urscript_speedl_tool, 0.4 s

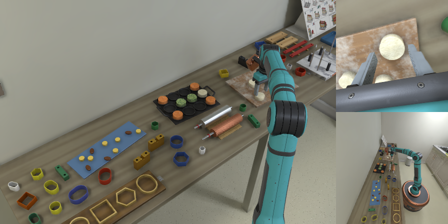R 477 1118 1399, 0 100 0, -85 0 -52, 57. Camera 1181, 0 67 74, 100 0 0

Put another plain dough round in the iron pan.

speedl(in_tool([-0.001, -0.001, 0.055, 0.00, 0.00, 0.00]), a=5)
rq_move(122)
